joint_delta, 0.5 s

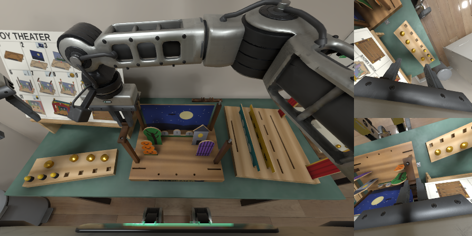R joints 95 -13 -92 79 -85 88 -87, 342 152 219, -1 -1 -100, 1 100 -1, 17. L joints 114 94 -97 128 -80 104 -99, 290 374 281, 0 0 -100, -71 71 0, 60. Torso joints 423. Base. Head 0 52. Camera 115 0 529, 61 0 -79, 0 -100 0

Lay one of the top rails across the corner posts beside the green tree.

R492500491500493492500483 B500500500 E500500
